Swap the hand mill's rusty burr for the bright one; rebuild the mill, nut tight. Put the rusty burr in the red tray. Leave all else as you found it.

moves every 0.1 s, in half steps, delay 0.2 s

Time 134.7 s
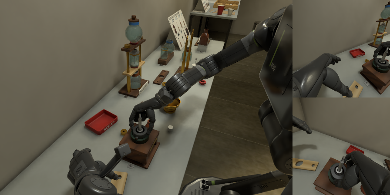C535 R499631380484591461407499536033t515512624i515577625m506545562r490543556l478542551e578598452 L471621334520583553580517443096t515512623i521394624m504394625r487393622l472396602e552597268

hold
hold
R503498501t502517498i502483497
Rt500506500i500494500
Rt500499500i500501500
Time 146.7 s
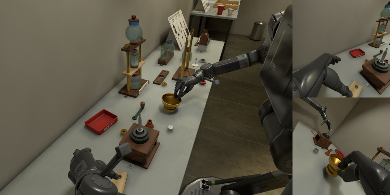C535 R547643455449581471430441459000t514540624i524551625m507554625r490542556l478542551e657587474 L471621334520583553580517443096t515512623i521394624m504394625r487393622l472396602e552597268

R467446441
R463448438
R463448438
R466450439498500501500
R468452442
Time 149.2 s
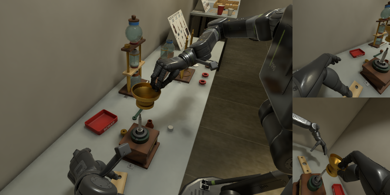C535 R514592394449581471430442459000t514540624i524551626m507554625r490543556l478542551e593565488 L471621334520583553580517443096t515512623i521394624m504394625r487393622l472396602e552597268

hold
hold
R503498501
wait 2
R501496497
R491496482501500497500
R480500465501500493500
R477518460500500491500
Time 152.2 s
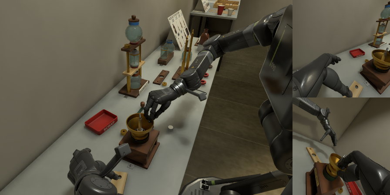C535 R509622386455584472426446459000t515539624i524552626m506555625r490543556l478542551e589583477 L471621334520583553580517443096t515512623i521394624m504394625r487393622l472396602e552597268

Rt500495499i501509500m500505499r500499501l500499501
Rt501488500i500515499m500512500r500499502
Rt501488500i499514499r500498506l501498505
Rt500493501i499507500r500499504l501499503
Rl501499505
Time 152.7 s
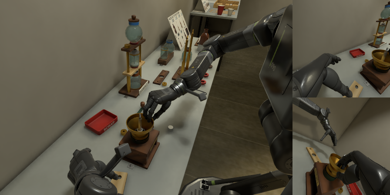C535 R509622386455584471426446459014t515532624i525562626m507562625r490542557l478541551e589583477 L471621334520583553580517443096t515512623i521394624m504394625r487393622l472396602e552597268

Rr500498503l500499504
Ri500499500r500498503l500499504
Rr500499503
Rl501500501
Rr500501501
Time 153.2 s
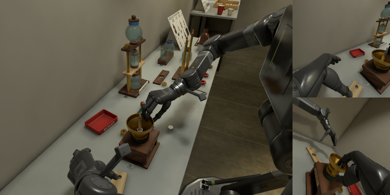C535 R509622386455584471426446459028t515525625i524569626m507569625r490539564l478539559e589583477 L471621334520583553580517443096t515512623i521394624m504394625r487393622l472396602e552597268

Rr500501501
R503496501r500501501
R506478503
R511458508e496468518
R514444518499502498500
R514448531497508495500t500499500i500501500m500501500
R506478551494516488500
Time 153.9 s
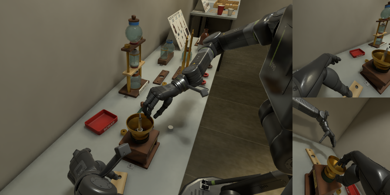C535 R510616387454584471426446459028t515525625i524568626m507569625r490540566l479539559e589580478 L471621334520583553580517443096t515512623i521394624m504394625r487393622l472396602e552597268

R496512570491522482500t500498500i500502500m500502500
R491532582489526479500
R487534583487528480500t500498500i500502500
R487534583488528481500m500501500e524486517
R489534582489528479500t500498500m500501500
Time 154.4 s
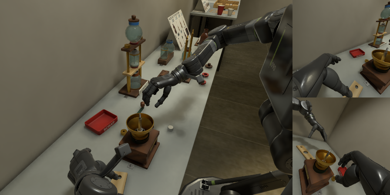C535 R510616403462588472414455477032t515523625i524570626m507571625r490540566l479539559e595574485 L471621334520583553580517443096t515512623i521394624m504394625r487393622l472396602e552597268

R488534581489528479500i500501500m500501500
R488534581490528480500i500502500m500502500
R489534582490528480500t501499500
R489532582489528479500t501498500
R488532581489528479500i500501500m500501500
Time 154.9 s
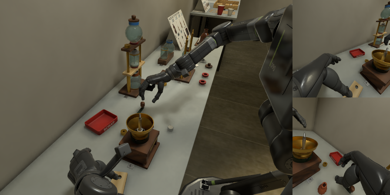C535 R507626425471591472404471505036t514522625i524573626m507572625r490540566l479539559e601570489 L471621334520583553580517443096t515512623i521394624m504394625r487393622l472396602e552597268

R487534583489528479500t500498500i500501500m500502500
R488534581490528480500i500502500e493482504
R490532575490526480500t500498500
R490526564492522484500
R494520546494516489500
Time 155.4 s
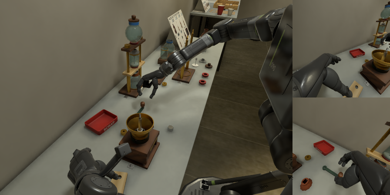C535 R504635446481593468405492531040t515519625i524575626m507575625r490540566l479539559e602567490 L471621334520583553580517443096t515512623i521394624m504394625r487393622l472396602e552597268

R499508523497508495500
R500500509
hold
R502498499
hold
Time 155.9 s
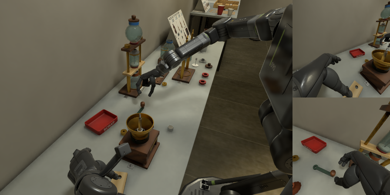C535 R503639455485592465409500540042t515518625i524575626m507575625r490540566l479539559e600565490 L471621334520583553580517443096t515512623i521394624m504394625r487393622l472396602e552597268

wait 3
R498516492500502500500
R494536485
R491550482502502499500
R490550480500502500500
R494542485500502500500
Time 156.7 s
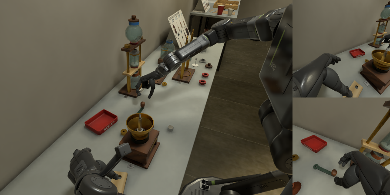C535 R502643453484593466409500541042t515518625i524575626m507575625r490540566l479539559e599568489 L471621334520583553580517443096t515512623i521394624m504394625r487393622l472396602e552597268

R497532490
hold
R502504499
hold
Rt500504500i500496500m500497500
